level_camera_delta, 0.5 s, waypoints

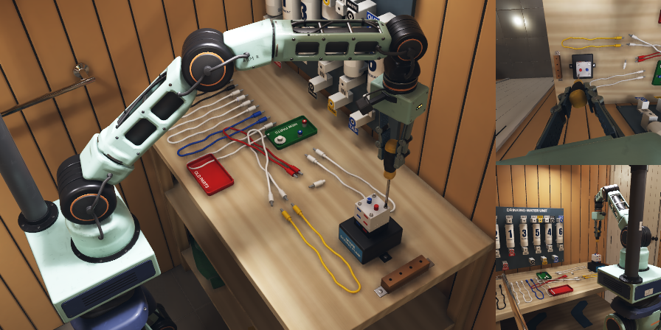R 226 877 892, 0 100 -1, -68 0 73, 28. Base. Camera 2037, -6 70 71, 100 9 0

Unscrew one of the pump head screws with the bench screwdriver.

R501505501501373500472 B500500500
